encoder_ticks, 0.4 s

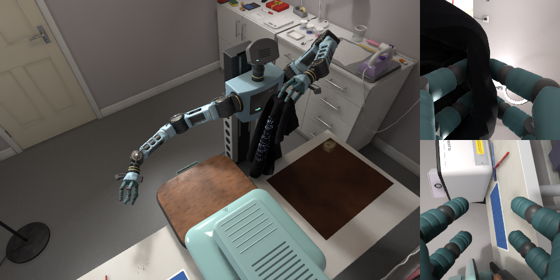R joints 123 131 -104 58 -45 34 -74, 192 -890 867, 77 -60 -21, -17 13 -98, 37, tips 19 -26 131, 19 26 131, -19 26 131, -19 -26 131. L joints 155 24 -117 96 29 30 -64, 384 -144 1249, 9 -98 -20, 2 -19 98, 1, tips 18 0 128, 19 -16 129, -19 -18 130, -19 0 128. Torso joints 535. Camera 995 -825 1991, -59 31 -74, 53 85 -7
3448,3533,868,2703,1541,2434,1211,37,19,-26,131,19,26,131,-19,26,131,-19,-26,131,3813,2317,713,3138,2379,2387,1323,1,18,0,128,19,-16,129,-19,-18,130,-19,0,128,535

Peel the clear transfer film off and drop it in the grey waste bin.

3448,3533,868,2702,1541,2434,1211,37,18,-26,131,19,27,131,-19,26,131,-19,-26,131,3853,2296,737,3087,2357,2418,1406,0,18,-15,118,19,12,114,-19,12,114,-19,-25,110,535
